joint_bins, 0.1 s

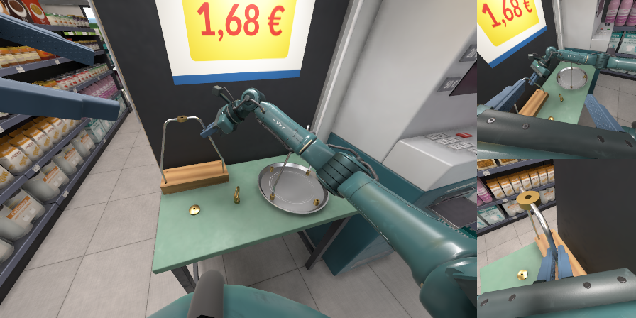R joints 71 13 -49 64 -96 66 -43, 635 32 251, 28 75 -60, 96 -25 13, 7. L joints 82 50 -18 132 -83 88 10, 342 129 488, 57 -69 -45, -82 -46 -34, 110. Torso joints 346. Base. Camera 114 -12 527, 78 -11 -61, -14 -99 0

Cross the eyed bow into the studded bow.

122 139 133 154 114 130 154 0 128 128 128 130 128 128 129 255 130 128 128 128
